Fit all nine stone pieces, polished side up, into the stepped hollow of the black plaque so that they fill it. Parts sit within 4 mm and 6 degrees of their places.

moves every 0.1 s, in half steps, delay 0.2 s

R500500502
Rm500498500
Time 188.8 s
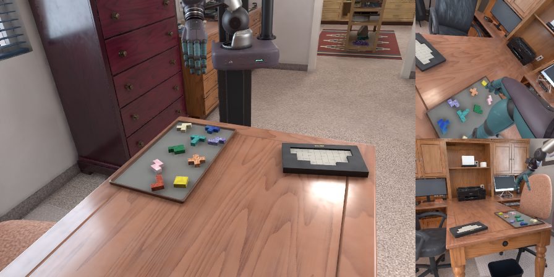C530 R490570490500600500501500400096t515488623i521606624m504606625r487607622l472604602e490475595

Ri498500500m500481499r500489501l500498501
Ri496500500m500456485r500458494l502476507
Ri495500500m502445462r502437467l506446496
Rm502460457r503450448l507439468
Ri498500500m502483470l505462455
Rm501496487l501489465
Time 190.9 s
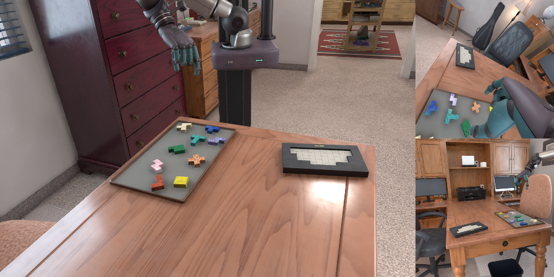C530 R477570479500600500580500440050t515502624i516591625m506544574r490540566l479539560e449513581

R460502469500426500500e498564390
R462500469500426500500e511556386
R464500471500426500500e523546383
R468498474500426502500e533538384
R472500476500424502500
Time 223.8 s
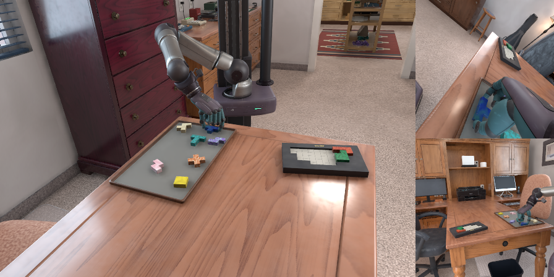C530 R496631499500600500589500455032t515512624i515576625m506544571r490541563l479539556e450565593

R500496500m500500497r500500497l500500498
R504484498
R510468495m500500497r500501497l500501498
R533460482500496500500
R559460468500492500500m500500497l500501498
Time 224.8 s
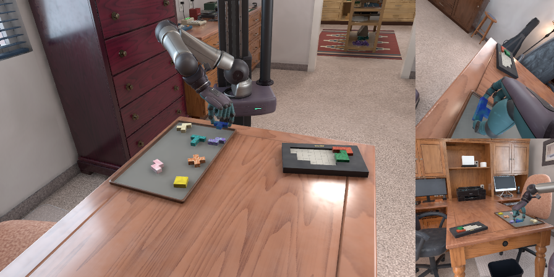C530 R511623490500600500592500460033t515512624i515576625m506545563r490542557l478541551e454560580

R628488425500488500500e545490377
R628490425500488500500e553494378
R628492425498488500500e559500378
R630496428498488500500e565504381
R630496428498488500500e571510383
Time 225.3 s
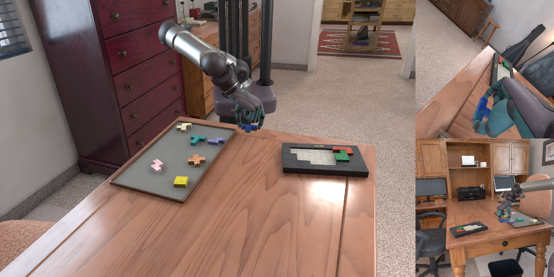C530 R533621477500600500594500467033t515512624i515576625m506545563r490543556l478542551e463559556

R630498428498488500500e577516385
R628500427498488500500
R622502429498490500500
R615504434498490500500
R601506441498490500500
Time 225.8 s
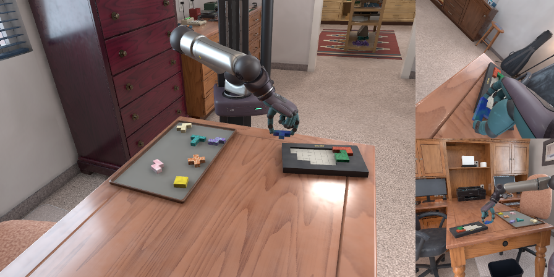C530 R557621463500600500597500475033t515512624i515576625m506545563r490543556l478542551e478561535

R586508450498490500500
R565510463498492500500
R546512475500494500500
R525510486
R512506495498498500500
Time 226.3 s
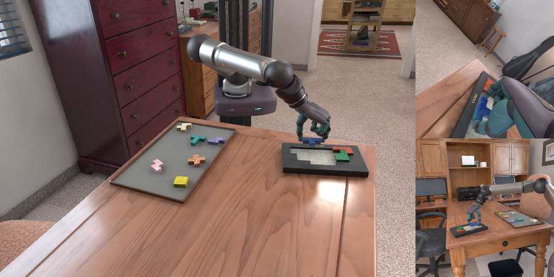C530 R575622453500600500598500481033t515512624i515576625m506545563r490543556l478542551e492566522

hold
hold
hold
hold
hold
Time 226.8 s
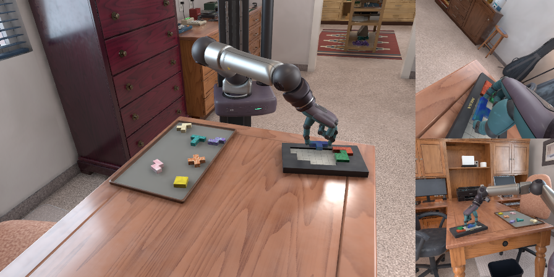C530 R578624452499600499598500482033t515512624i515576625m506545563r490543556l478542551e493567521

R498498502
R496496502t500514498
hold
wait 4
R498502500
R498504500502502498500
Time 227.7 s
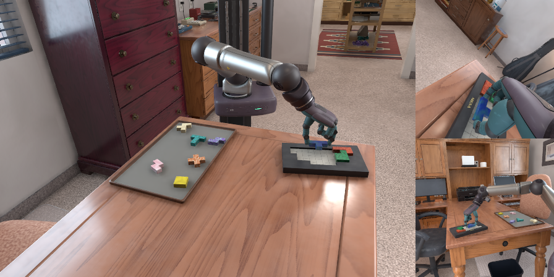C530 R577623452500600499598500482033t514513624i515576625m506545563r490543556l478542551e493567521

R498506500
R498508502
R498510502500500500500
R500512502
R500514502
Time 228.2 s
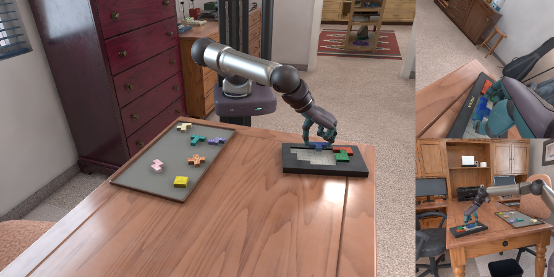C530 R577625451500600500598500481033t514513624i515576625m506545563r490543556l478542551e493568521

R500514502
R500512502
R500508504
hold
hold
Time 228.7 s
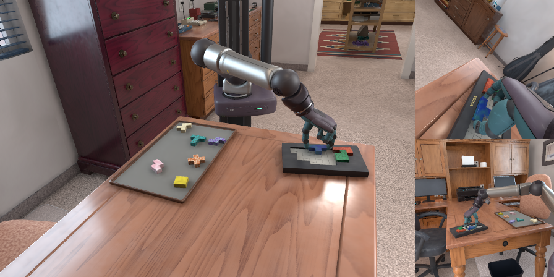C530 R577627451500600500598500482033t514513624i515576625m506545563r490543556l478542551e492568520

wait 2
R498500502t501507499i501493499
R498502502t501500500i500499500
Rt500498500i500502500
Rt500496500i500504500
Rt500496500i500504500
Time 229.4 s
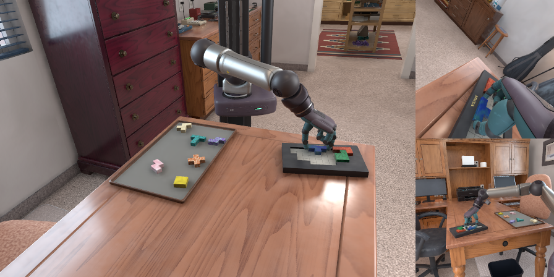C530 R577628452500600500598500482035t515511624i515577625m506545563r490543556l478542551e492569520

Ri500504500m500500501
Rt500501500i500504500m500499505r500497503l500499501
R500496502m500500506r500498506l501498505
R500486502m500500506l500498504
R500474502m500499505r500500504l500499502e500498500
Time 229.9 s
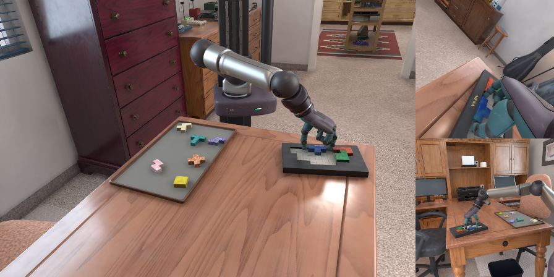C530 R577628452500600500598500482040t514508624i515582625m506544566r490541557l478541551e492569520

R500468502m500499503l500500502
R500470502m500500502r500500502l500500503
R500480502m500500502r500500502
R500488502r500500502
Rr500500502l501500501
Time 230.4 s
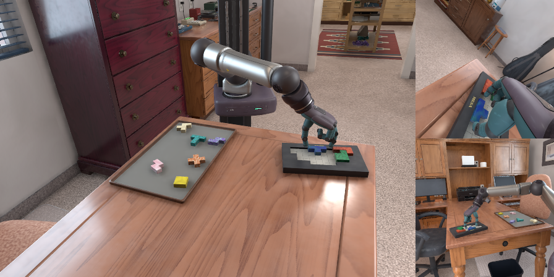C530 R577624452500600500598500482039t514509624i515583625m506544572r490540563l478540557e492568521

Rm500500501l501500501
Rt501501500r500500501
Rl500500501
R496498502500502500500t500495500i500506500
R484496501500508500500t500493500i500507500l500499501
R466492501500518500500i500506500
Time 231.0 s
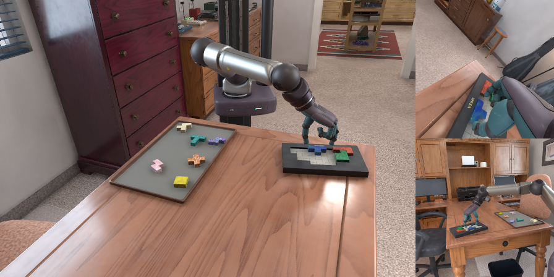C530 R577623452500600500598500482040t515509624i515585625m506543574r490540566l478540559e492567521

R440492501500528500500
R418492502500536500500
R394494500500542500500
R378494499500546500500
R366496498500548500500e444464576
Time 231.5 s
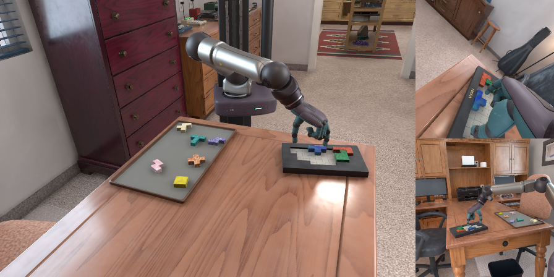C530 R566622451500600500594500465049t515503624i515591625m506543574r490540566l478539560e486562528

R360496499500550500500e448468576
R356498499500550500500
R356498499500550500500
R356500499500548500500
R356500499500548500500
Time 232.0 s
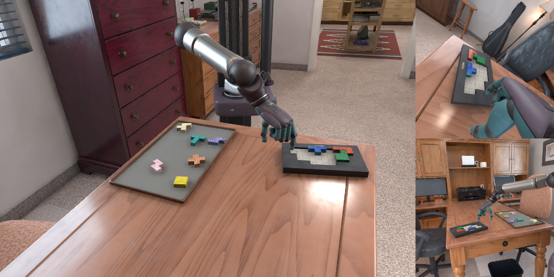C530 R540622450500600500577500437049t515503624i515591625m506543574r490540566l478539560e476555543

R354500499500548500500
R354500499500548500500
R356504499500548502500e486484547
R358504499500550502500
R364508500500550502500
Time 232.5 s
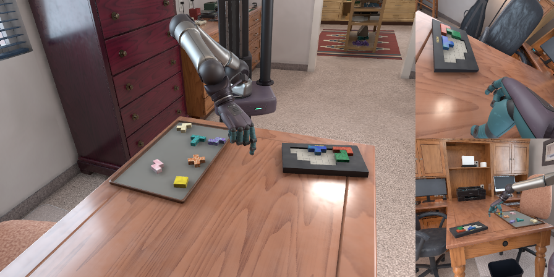C530 R510622449500600500551500414049t515503624i515591625m506543574r490540566l478539560e472551554

R372508500500548500500
R388508500500544500500
R404510499500540500500
R428514501500534500500
R448514500500528502500
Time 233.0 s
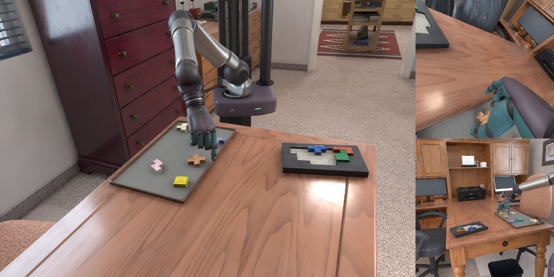C530 R489624448501600500525500403049t515503624i515591625m506543574r490540566l478539560e472548559

R470512502500518502500
hold
hold
R500500502500502500500
R500498502
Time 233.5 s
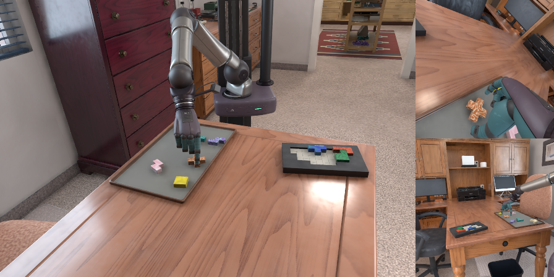C530 R482626448500600500513500401049t515503624i515591625m506543574r490540566l478539560e473547559

hold
R500500502t500506500i500495500
R500510502
R502520502t500506500i500495500
R502524502t500505500i500495500
R502522500t500505500i500495500
Rt500505500i500495500
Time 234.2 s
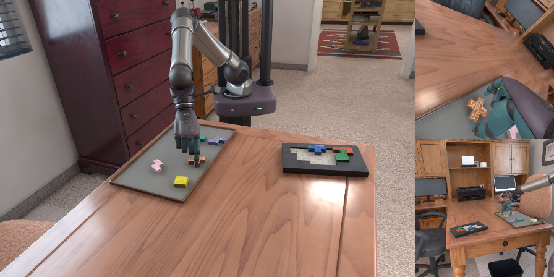C530 R482628448500600500513500401040t515509624i515585625m506543574r490540566l478539560e473547559

R502508502i500495500
Rt500503500i500495500
R500500502t500499500i500499500
Rt501504500i501495500m500500499l501500499
Rt501510499i501490499m500500497r500500497l501500497
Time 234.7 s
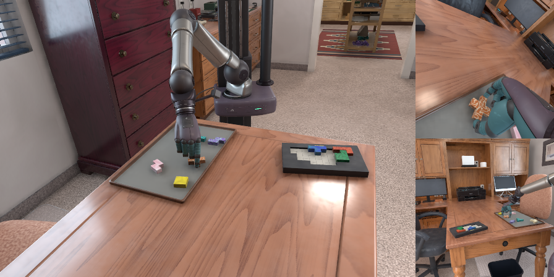C530 R482630448500600500513500401033t515513624i515580625m506543574r490540566l478539560e473548558

Rt500513498i501487498
Rm500500497r500500497l501500497
Rt500514498i501486498m500500497r500500497l501501497
Rm500500497
Rm500500497r500500497l500500498
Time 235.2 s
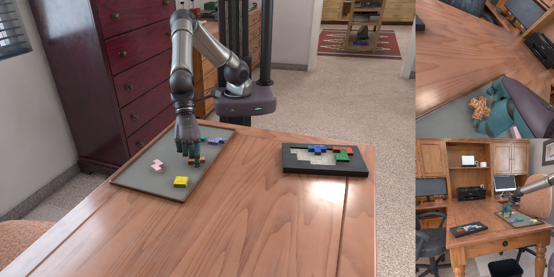C530 R482631448500600500513500401031t515514624i515578625m506543570r490540562l479539555e473548558

Rm500500497r500500497l500500498
hold
Rm500500497r500501498l500501498
R502498502
hold
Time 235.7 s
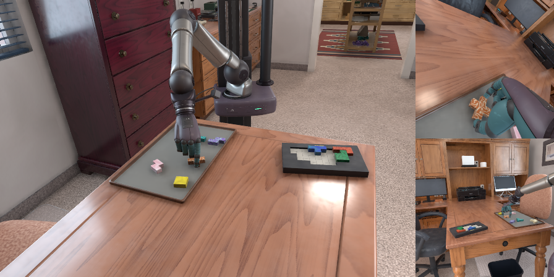C530 R482631448500600500513500401031t515514624i515577625m506544566r490540558l479540552e473548558

Rm500501498r499501499l500501499
R502498500
hold
Rr500501499
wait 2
R504482502
R512468503500502500500
R536458501500504500500e524476506
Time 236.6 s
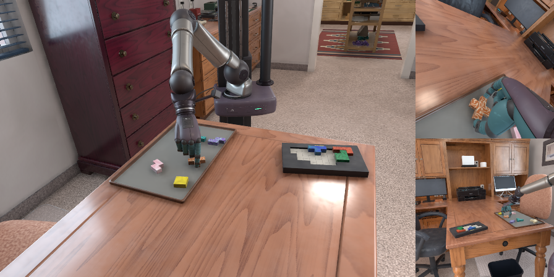C530 R482631448500600500513500401032t515514624i515577625m506545563r490542556l478541551e473548558

R564460499500508500500e542466499
R596466497500510500500
R619470497500512500500
R633476496500512500500
R639480496500512500500
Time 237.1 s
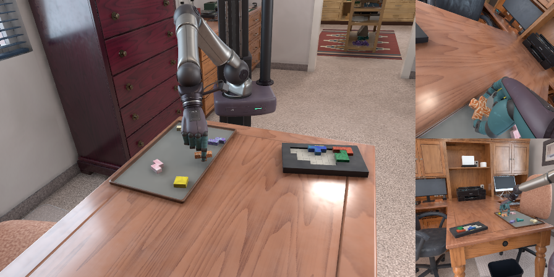C530 R492624448500600500509500400032t515514624i515577625m506545563r490542556l478541551e481541558

R643484497500510500500
R643486497500510500500
R643488497500510500500e586480478
R643490495498512500500e582486476
R643492495498512500500
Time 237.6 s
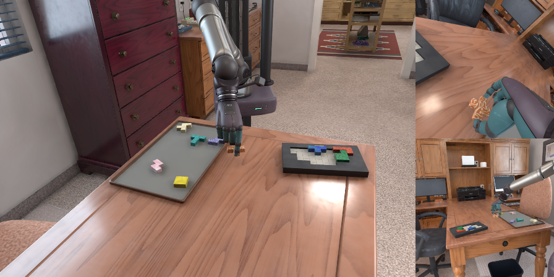C530 R518621447500600501502501400032t515514624i515577625m506545563r490542556l478541551e500534554

R645494495498510500500
R645496497500510500500
R645498497500510500500
R645500497500512500500
R643502497500512500500e569518457
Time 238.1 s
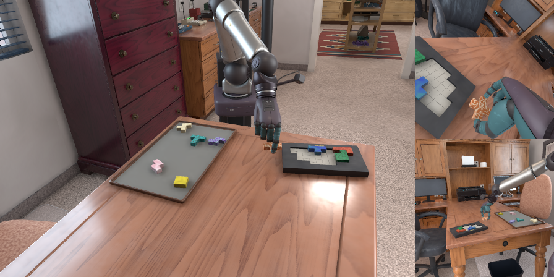C530 R546620446500600500494500400032t515514624i515577625m506545563r490542556l478541551e515533549

R637502496500512500500
R627504497500510500500
R610504498498510500500
R594506499498510500500
R570508499
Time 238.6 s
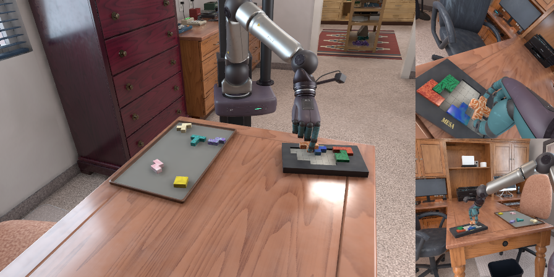C530 R572621446500600501487501401032t515514624i515577625m506545563r490542556l478541551e528537541

R548510500500506498500
R526510500
hold
hold
hold
